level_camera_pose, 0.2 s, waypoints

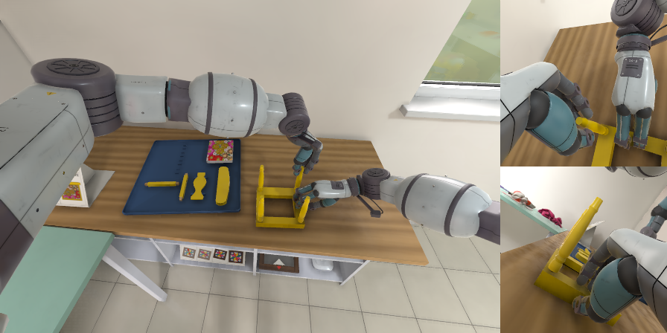R 196 650 430, -57 82 4, -82 -57 4, 18, tips 21 38 153, 30 77 154, 6 77 155. L 178 532 501, -14 98 -11, -77 -18 -61, 17, tips 22 -40 153, 34 -77 154, 9 -77 154. Base. Head 6 46. Camera 686, 0 72 70, 100 0 0
R549663358443582504418443504018t500500500i500500500m500500500 L545633375486598489423482439017t500500500i500500500m500500500 B500500500 E500500

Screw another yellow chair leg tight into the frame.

R549664357444583503417444505015m501493498 L545633376491598485452482414015t500498500i500502500m500503500
